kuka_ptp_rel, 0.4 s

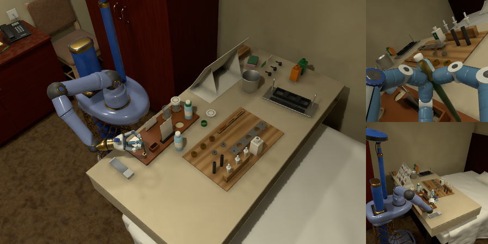R joints 96 62 46 117 53 62 -2, 446 -149 1035, 70 72 2, 37 -34 -86, 5, tips 0 -8 133, 14 8 132, -7 2 132. Torso joints 580. Base. Camera 1343 -759 2332, -47 48 -74, 75 66 -5

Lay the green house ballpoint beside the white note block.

PTP_REL {A1 0.66, A2 -1.81, A3 -0.15, A4 1.83, A5 -0.43, A6 -1.76, A7 -1.51}
GRIP(0.0)
